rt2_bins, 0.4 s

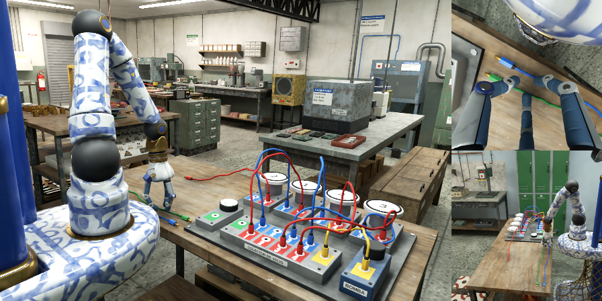R 311 72 907, -1 -12 -99, 1 99 -12, 28, tips 0 -22 147, 19 11 146, -19 11 146. Base. Camera -301 -704 1363, 74 62 -26, 65 -76 3

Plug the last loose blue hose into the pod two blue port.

0 128 128 128 128 128 128 204 128 128 128 128 128 128 128 128 128 113 89 128
